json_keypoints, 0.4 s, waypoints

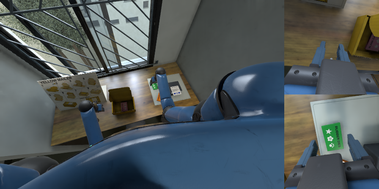R 547 -301 63, 21 0 -98, -3 -100 0, 79. L 418 225 107, 21 -3 -98, -13 -99 0, 32. Base. Camera 89 -19 864, 42 -14 -89, -31 -95 0
{"right": {"points": [521.2, -300.4, 180.8, 547.9, -251.5, 63.6, 545.2, -350.3, 63.4]}, "left": {"points": [393.3, 228.6, 224.0, 414.8, 199.4, 106.6, 421.5, 251.3, 106.6]}, "base": [0.0, 0.0, 0.000]}

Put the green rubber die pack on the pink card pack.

{"right": {"points": [520.7, -303.8, 142.5, 546.9, -254.6, 25.3, 545.1, -353.5, 25.2]}, "left": {"points": [393.8, 228.3, 223.8, 415.3, 199.1, 106.5, 422.0, 251.0, 106.5]}, "base": [-0.1, 0.0, 0.000]}
